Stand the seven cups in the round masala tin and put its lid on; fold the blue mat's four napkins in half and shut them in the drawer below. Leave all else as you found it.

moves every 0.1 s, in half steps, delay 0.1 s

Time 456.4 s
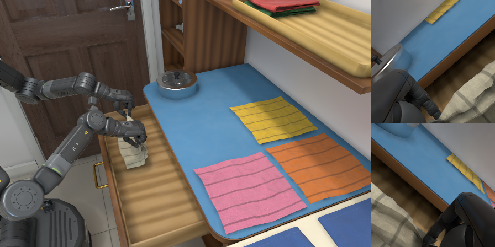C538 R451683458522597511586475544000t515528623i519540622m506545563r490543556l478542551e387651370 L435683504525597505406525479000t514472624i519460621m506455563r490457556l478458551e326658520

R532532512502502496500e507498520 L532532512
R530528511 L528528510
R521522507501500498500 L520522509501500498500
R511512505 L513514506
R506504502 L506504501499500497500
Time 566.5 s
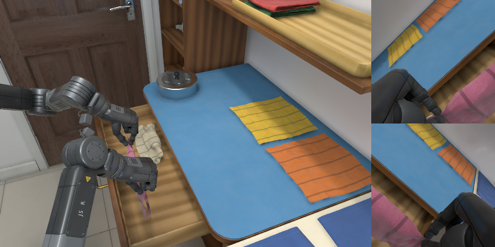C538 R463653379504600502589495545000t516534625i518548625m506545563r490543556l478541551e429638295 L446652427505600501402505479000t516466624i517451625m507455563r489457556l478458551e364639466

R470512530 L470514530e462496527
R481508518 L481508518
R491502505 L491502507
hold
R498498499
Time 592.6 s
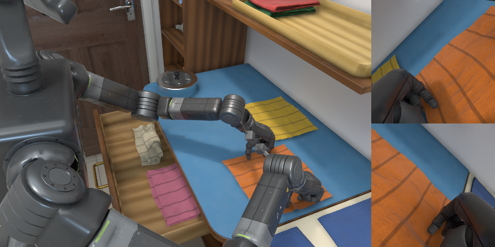C538 R572675383502600501589498545025t515512625i516560625m506544574r490540566l479539559e506636306 L555675431502600501402502480021t515485624i517441623m507457573r490460565l479461559e459641457

R505500504t501525496i503481493m500500497r500500498l500500498 L505500504501500498500t503467488i503525486m500500497r500500497l501500497
R506500502t501509499i501495499m500501500r500500501l500500501 L506498502t499511504i495483508m499500503r500500502l500500502
Rt500501500i499507502r500500501l500500501 Lt500506504i496484508
Rt499495501i498511504 Lt500505504i497486507
Rt500512498i501493497m500500499r500500499l500500499 Lt500499502
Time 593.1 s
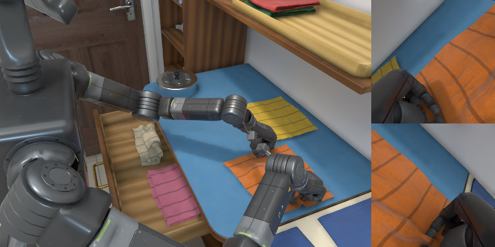C538 R574675384502600501589497545012t516523623i516556624m507544574r490540566l479539560e507636307 L557675432502600501402503480003t515468623i516443624m506457574r490460565l479461559e460640457

Rt499499501i499502501m500499500r500500499l500500499 Lt501495499i501505498
Rt500504501i500503501r500501500l501500500 L497498501t502482494i503519493m500500497r500499498l500500498
R499496502t500502501r500500501l500500501 Lt503477491i504523490r500500497l501500497
Rt500503501 Lt501487495i502512495m501500497
Rt500505500i500496500 L500496500t501495499i501504499m501500497r500500497l501499497
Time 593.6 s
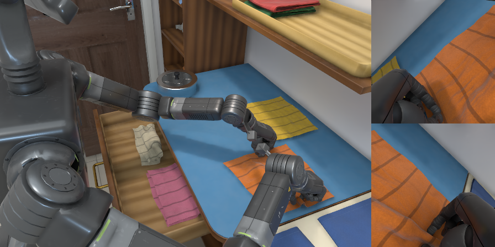C538 R574675384503600501589497545008t515528624i516559625m507543574r490540566l479539560e507636307 L557675432502600501402502480000t515460622i517451623m506457572r490460564l479461557e460640457

R502498501t500506500 Lt500503502i499496503m500500503r500500503l500500503
Rt500507500 L502496501t500501502i499497502
R504496502t500506500i501495500 L504496502t500499502i500500502
Rt500507499 L504496502t500497501i501503500
R501496503t500507500i501495500 Lt500495500
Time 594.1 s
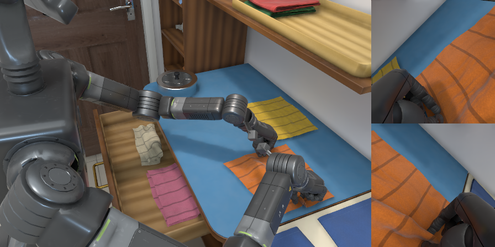C538 R574674384502600501589497545000t515535625i516554626m507543574r490540566l478539560e507635308 L558674432502600501402503480000t515461625i517447626m506457574r490460566l479461560e460640456

R501496503i501495499 L499496502t500494500i501505499
Rt500506500i501495499 Lt500493499
Rt500509499 Lt500493499i500505498
Rt500507498i500497499 Lt500494498
Rt500509497i500492498m500500499r500500498l501500499 Lt501489496i501509497m500500497r500500498l500500498
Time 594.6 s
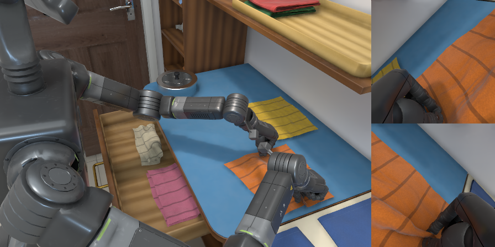C538 R575674385503600501589497545000t515539626i517553626m507543574r490540566l478539560e507635308 L558674432502600501402503480000t514460626i517449625m506457574r490460566l479461560e460639456

Rt501512495i501487495m500500497r500500497l501500497 Lt501497498i500499500m500500498
Ri502488496 Lm500500499r500500499l500500499
Rm500500497r500500497l501500497 Lm500500501r500500501l500500501
Rm500500497r500500497l501500497 Lm500500502
Rm500500497r500500497 Lt500496499
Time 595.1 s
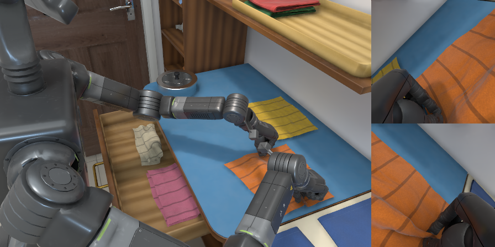C538 R575674385503600501589497545000t515538625i517551626m507543571r490540563l479539556e507635308 L558674432502600501402503480000t515461625i517450625m506457573r490460565l478461559e460639456

Rm500500497r500500497l500500498
Rm500500497r500500497l500500498
Rm500500497l500500498 Lt501487497i501508497m500500498r500499498l501500499
Rm500500497r500501498l500501498 Lt502485496i502510496m500500497r500500497l501500497
Rm500500497 Lm500500497r500500497
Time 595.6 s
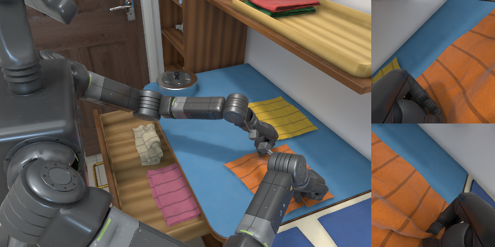C538 R575674385503600501589497545000t515538625i517551626m507543566r490540559l479539553e507635308 L558674432502600501402503480000t514461625i517451625m506457573r490460565l479461559e460639456

Rm500501498r500501498 Lt502485496i501509497m500500497r500500497l501500497
Rr499501499l500501499 Lm500500497r500500497l501499498
Rm500502499 Lm500500497r500500497l500499498
Rm500501499r499501499l500501499 Lm500500497r500500497l500500498
Rr500502499 Li502511496m500500497r500499497l500500498
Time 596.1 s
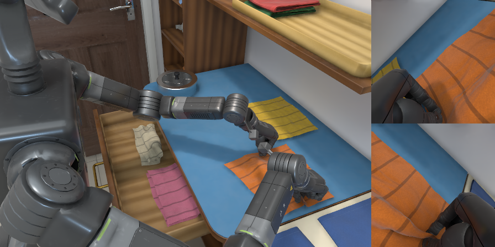C538 R575674385503600501589497545000t515538625i517551626m507545563r490541557l478541551e507635308 L558674432502600501402503480000t513459626i517450625m506457568r490460560l479460554e460639456

Lm500500497l500499498
Lm500500497r500499498l500499498
Lr500499498
Lm500499498l500499499
Lr499499499l500499499
Lm500499499r499498499
